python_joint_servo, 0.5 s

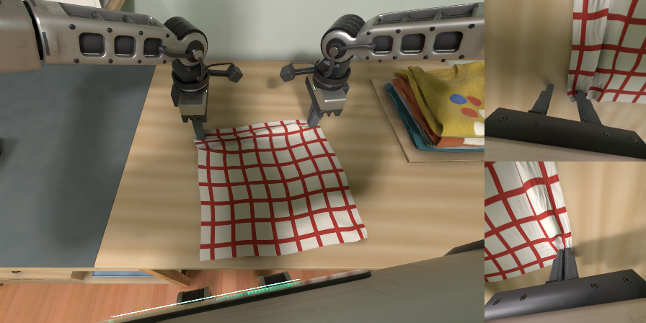R joints 86 47 -110 92 -93 68 -41, 466 -253 814, 0 0 -100, 100 -6 0, 2. L joints 91 7 -117 70 -80 66 -38, 492 19 821, 0 1 -100, -99 16 0, 44. Torso joints 397. Base. Head -10 58. Camera 107 -12 1256, 52 -9 -85, -17 -98 0
right.servo_j([1.508, 0.826, -1.912, 1.599, -1.630, 1.184, -0.720])
right.gripper.move(0.002)
left.servo_j([1.581, 0.114, -2.034, 1.219, -1.390, 1.151, -0.663])
left.gripper.move(0.044)
torso.move(0.397)
base.move(0.000, 0.000, 0.000)
head.move(-0.175, 1.013)

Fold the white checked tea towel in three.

right.servo_j([1.500, 0.823, -1.915, 1.590, -1.633, 1.177, -0.722])
right.gripper.move(0.003)
left.servo_j([1.597, 0.120, -2.018, 1.222, -1.376, 1.167, -0.664])
